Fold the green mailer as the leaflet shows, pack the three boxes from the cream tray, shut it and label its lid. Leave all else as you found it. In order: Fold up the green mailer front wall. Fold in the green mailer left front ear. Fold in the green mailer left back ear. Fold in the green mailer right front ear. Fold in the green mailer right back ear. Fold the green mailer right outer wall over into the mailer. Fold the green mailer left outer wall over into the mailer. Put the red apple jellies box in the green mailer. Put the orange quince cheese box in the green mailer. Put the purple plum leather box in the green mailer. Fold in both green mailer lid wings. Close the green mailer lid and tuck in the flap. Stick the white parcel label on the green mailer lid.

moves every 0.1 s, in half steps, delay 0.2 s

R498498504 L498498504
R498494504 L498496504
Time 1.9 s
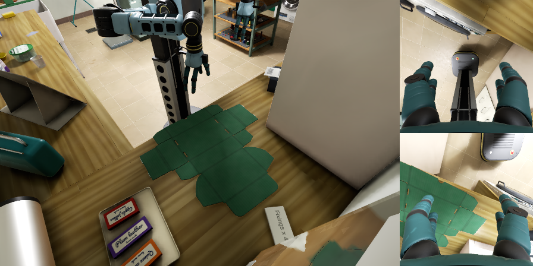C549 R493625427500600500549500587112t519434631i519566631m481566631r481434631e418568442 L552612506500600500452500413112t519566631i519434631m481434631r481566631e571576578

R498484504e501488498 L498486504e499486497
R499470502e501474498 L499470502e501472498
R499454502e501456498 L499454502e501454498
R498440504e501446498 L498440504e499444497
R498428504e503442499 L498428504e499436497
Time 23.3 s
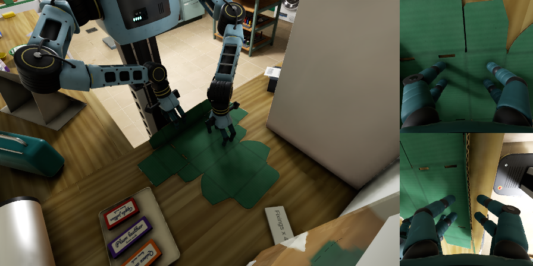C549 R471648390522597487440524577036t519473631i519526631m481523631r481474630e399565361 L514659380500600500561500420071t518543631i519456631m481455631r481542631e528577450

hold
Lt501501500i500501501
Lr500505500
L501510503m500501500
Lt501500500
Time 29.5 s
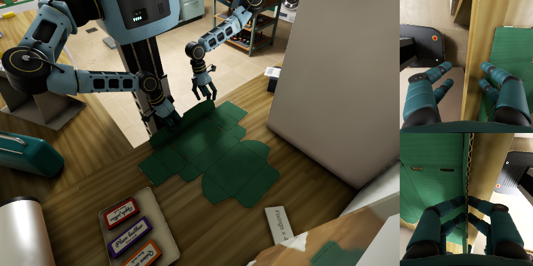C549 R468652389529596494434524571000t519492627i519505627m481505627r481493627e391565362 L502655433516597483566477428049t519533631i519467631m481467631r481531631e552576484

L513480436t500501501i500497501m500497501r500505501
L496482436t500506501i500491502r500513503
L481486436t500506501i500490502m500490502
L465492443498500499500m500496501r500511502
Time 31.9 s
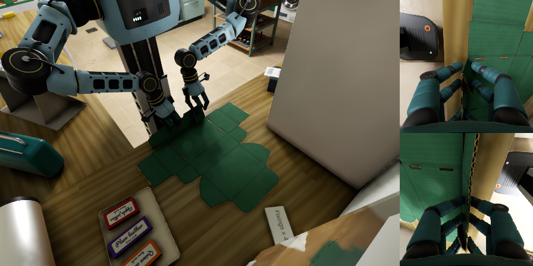C549 R468652389529596494434524572000t519493627i519505627m481505627r481493627e391565362 L494650410516597482566476428014t519516630i519486630m481485630r481516630e544575465

L513456520t500505500i500496500m500496500r500510500
L511450526r500506500
L510448528r500499500
Ri500468475m500468474 L507462520r500496500
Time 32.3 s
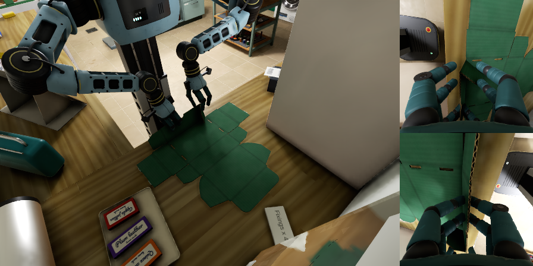C549 R468652389529596494434524572000t519493627i519505627m481505627r481493627e391565362 L496643413516597482565476428035t519526631i519475631m481475631r481530631e546573467

L504478512
hold
L501498503
hold
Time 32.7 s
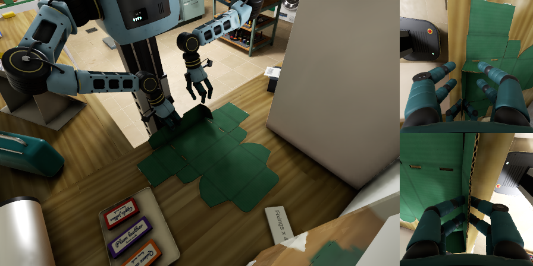C549 R468652389529596494434524572000t519493627i519505627m481505627r481493627e391565362 L497637416516597482565476428038t519527631i519473631m481474631r481528632e549570470

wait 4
L501500503
hold
L502500505
hold
hold
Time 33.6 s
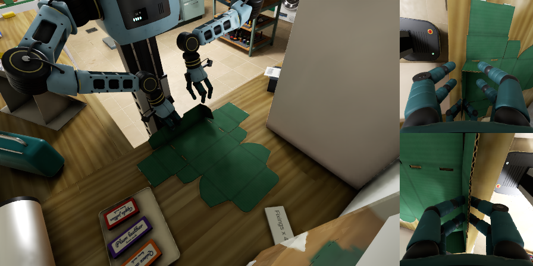C549 R468652389529596494434524572000t519493627i519505627m481505627r481493627e391565362 L497637416516597483565476428038t519527631i519473631m481473631r481528632e549570470

hold
hold
L523498490500486506500i500499500m500499500
L545500479499472513500
L561500471499460519500
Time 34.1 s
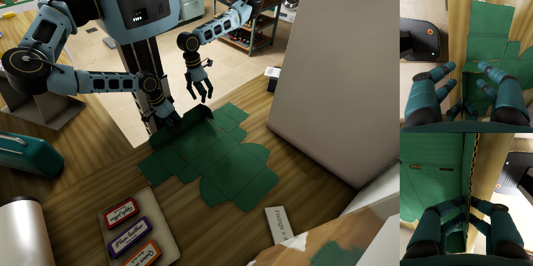C549 R468652389529596494434524572000t519493627i519505627m481505627r481493627e391565362 L497637416516597483565476428038t519527631i519473631m481473631r481528632e549570470

L566502471498456521500t500501500i500499500
L565500468498454521500
L562502469498454521500
L560502468498456521500
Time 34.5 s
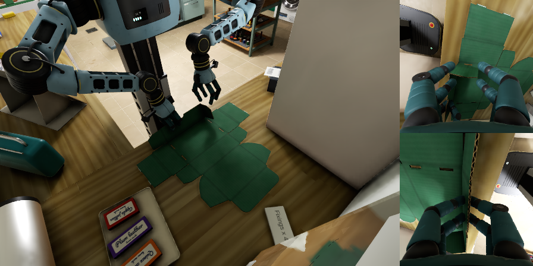C549 R468652389529596494434524572000t519493627i519505627m481505627r481493627e391565362 L504637413512598485577481439039t519527631i519473631m481473631r481528632e551570475

L560502470498456521500i500499500m500499500r500501500e507498516
L557500471498456521500
Rt500518490m500468473 L553500470498456521500t500501500
L551502471498456521500m500499500
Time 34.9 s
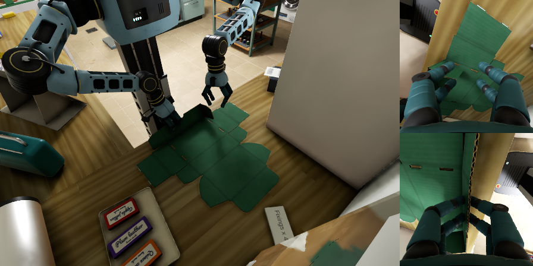C549 R468652389529596494434524572000t519493627i519505627m481505627r481493627e391565362 L515638407503599486593493463040t519528631i519472631m481473631r481528632e553570479

L548502472498456521500i500499500m500499500
L547502474498454521500
L545502473498454521500m500499500r500501500
L543504474498454521500
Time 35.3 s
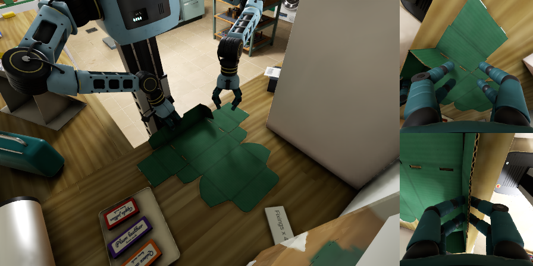C549 R468652389529596494434524572000t519493627i519505627m481505627r481493627e391565362 L522638402495599486599503484041t519529631i519472631m481472631r481528631e553570480

L540504475498456521500t500501500i500499500m500499500
L539504477497456518500
L537502478499456519500m500499500r500501500
L534504479498456521500
